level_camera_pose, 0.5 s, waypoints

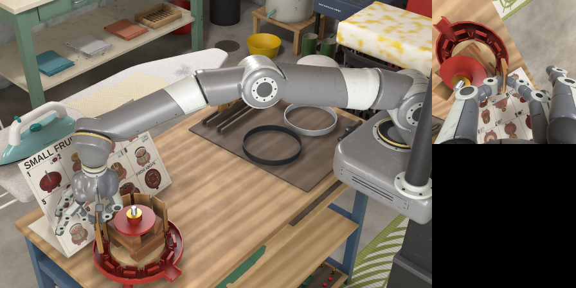R -307 1068 1091, -10 99 10, -97 -8 -21, 2, tips 0 -13 176, 30 94 177, 0 13 178, -30 95 177. Base. Camera 1266, 0 61 79, 100 0 0
R423767523490599510403492479002t500500500i500500500m500500500r500500500 B500500500

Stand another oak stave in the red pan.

R425768524489599510403492479000t500512495m500480490
